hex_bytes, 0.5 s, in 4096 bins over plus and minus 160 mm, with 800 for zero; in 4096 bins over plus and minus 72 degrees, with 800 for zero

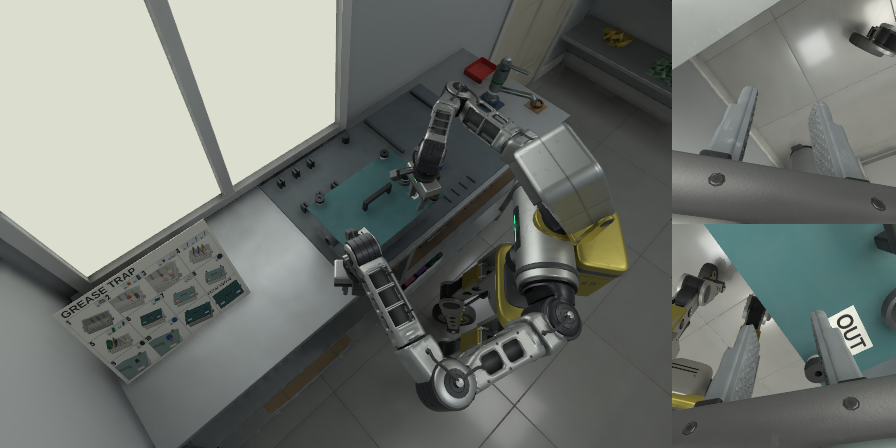R 249 985 671, 0 100 0, -37 0 93, 42. L 61 929 365, -1 100 0, 100 1 -2, 42. Base. Camera 1219, 1 86 51, 100 -1 0

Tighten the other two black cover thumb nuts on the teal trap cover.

6BFB5E81A8097FC2849E3A2F9A58FF8028002599F4800800800
